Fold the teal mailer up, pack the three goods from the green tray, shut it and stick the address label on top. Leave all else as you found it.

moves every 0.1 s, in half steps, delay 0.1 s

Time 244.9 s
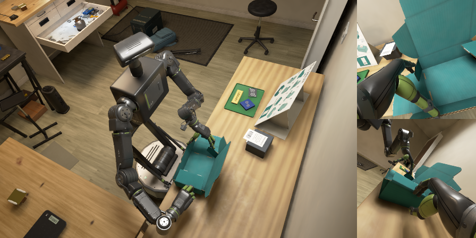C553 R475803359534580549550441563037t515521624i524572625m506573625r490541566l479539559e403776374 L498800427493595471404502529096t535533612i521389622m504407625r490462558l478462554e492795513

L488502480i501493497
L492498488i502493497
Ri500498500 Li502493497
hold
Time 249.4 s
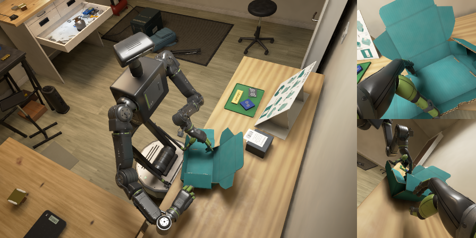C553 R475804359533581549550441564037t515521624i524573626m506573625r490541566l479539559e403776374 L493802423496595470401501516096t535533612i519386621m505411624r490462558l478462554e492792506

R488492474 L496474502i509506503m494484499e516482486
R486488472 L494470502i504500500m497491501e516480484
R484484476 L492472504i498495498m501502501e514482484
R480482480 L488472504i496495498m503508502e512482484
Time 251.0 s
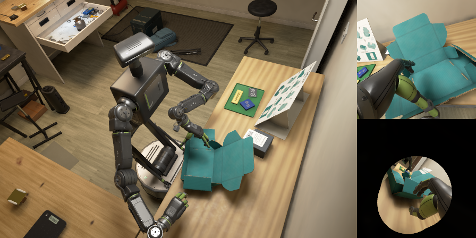C553 R466796348533581549550441563038t515520624i524573625m506573625r490541566l479539559e404769369 L490791424496595470401501516096t535533612i522386621m504407625r490462558l478462554e514763500

R424432529502504502500m500501500 L496490518500506500500e514478510
R439442537502510506500 L498490518500506500500e516478512
R469460550504518516500 L502492516500506498500e516478512
R495474556506524520500 L504492516500506498500e512480510
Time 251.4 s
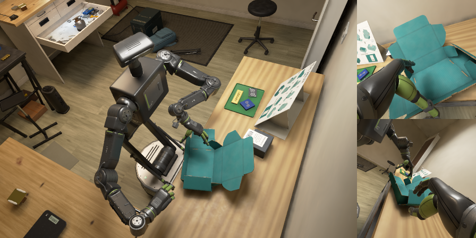C553 R452783355533582547556443560040t515520624i524573625m506574625r490541566l479539559e380766370 L489790427496595470402502521096t535533612i522386621m504407625r490462558l478462554e517758502

R511486556506526522500e446494517 L502492516500506500500e512480512
R517494552506526522500e460498515 L500492516500506500500e512482512
R519498550506528520500e464492512 L500492516498506498500e510488512
R521500550504528520500 L500492516498506498500
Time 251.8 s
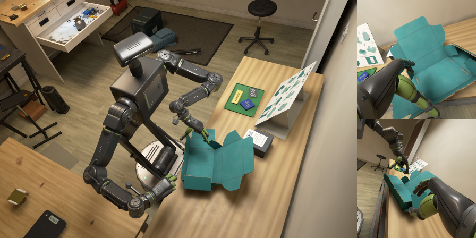C553 R455781366527585544576452545040t515520624i524574625m506574625r490541566l479539559e367764374 L490788430495595470403503525096t535533612i522386621m504407625r490462558l478462554e520754505

R521500550504526522500 L500492516500506500500
R523498550506526522500 L500492518500506500500
R523498550504528522500 L502492518500506498500
R523500550504528522500 L502492516500506498500
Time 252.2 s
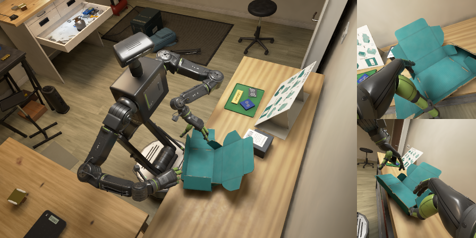C553 R461781378521588542591467524040t515520624i524574625m506574625r490541566l479539559e361758374 L490787434494595470405504530096t535533612i522386621m504407625r490462558l478462554e522752510

R521500550504528520500 L500492516500506500500
R521500550504528520500 L500492516500506500500
R523500548504528522500e512422474 L502492516500506498500
R523504550504528522500e526392468 L502492516498506498500
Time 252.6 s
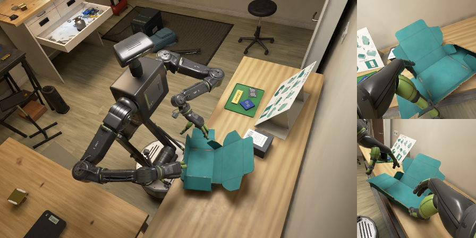C553 R467782389515590540598482503040t515520624i524574625m506574625r490541566l479539559e361745371 L491785437493595470406504535096t535533612i522386621m504407625r490462558l478462554e524751513

R523514550504528522500 L500492516498506500500
R519532548504526518500e562366475 L500492516500506500500
R513556540502518512500e578406483 L502492516500506498500
R508562534502508506500e564458485 L502494514500504498500
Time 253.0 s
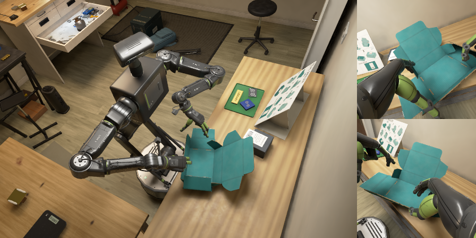C553 R471787398510591540599495487040t515520624i524574625m506574625r490541566l479539559e370723366 L491784439493595470408505538096t535533612i522386621m504407625r490462558l478462554e525751516

R502536520 L498496508
R500508506
hold
hold
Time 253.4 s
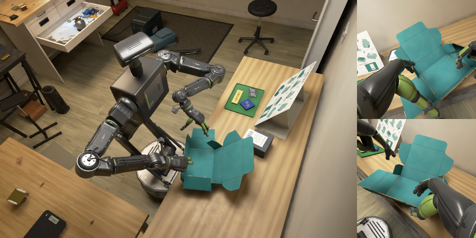C553 R472795401509591541599496485040t515520624i524574625m506574625r490541566l479539560e379718364 L491784440493595470408505540096t535533612i522386621m504407625r490462558l478462554e525750518

R498510502
R498524502
R498528502
R496528502 L500498502
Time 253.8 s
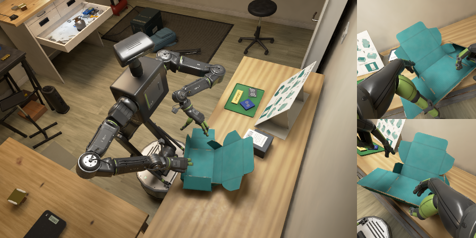C553 R471798401509591541599496485040t515520624i524574625m506574625r490541566l479539560e380719363 L491784440493595470408505540096t535533612i522386621m504407625r490462558l478462554e525750518

R496528502
R496526502
R498514502
hold
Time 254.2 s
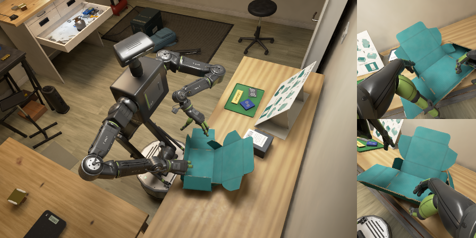C553 R471804401509591541599496486040t515520624i524574625m506574625r490541566l479539560e381722362 L491784440493595470408505540096t535533612i522386621m504407625r490462558l478462554e525750518

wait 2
Rt500505500i500496500m500495500
hold
Rt500505500m500495500
Rt500504500i500496500m500495500
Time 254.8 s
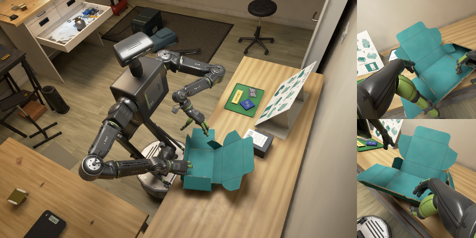C553 R471805401510591541599496485032t515524624i524570625m506570625r490541566l479539560e381723362 L491784440493595470408505540096t535533612i522386621m504407625r490462558l478462554e525750518

Rt500504500m500495500
Rt500504500i500496500m500495500
Rt500504500i500496501m500495500
Rt500504500m500495500
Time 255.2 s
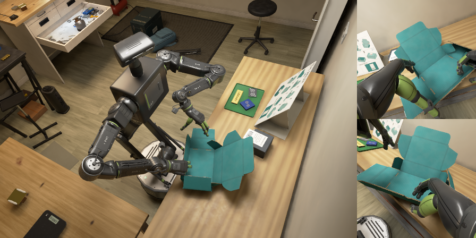C553 R471804401510591541599496485023t515528624i524567625m506565626r490541566l479539560e381723362 L491784440493595470408505540096t535533612i522386621m504407625r490462558l478462554e525750518

Rt500504500i500495500m500494500
Rt500504500i500493500m500494500
Rt500504500i500493500m500494500
Rt500505500i500494500m500494500
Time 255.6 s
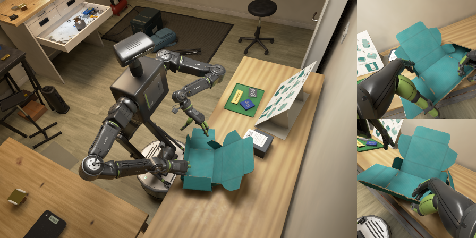C553 R471804401510591541599496485010t515533624i524560626m506557626r490541566l479539560e381723362 L491784440493595470408505540096t535533612i522386621m504407625r490462558l478462554e525750518

Rt500505500i500493500m500494500
Rt500505500i500494499m500496499
Rt501508497i499496498m500495497
Rt502522490i497491495m499489493r500500498l500500498
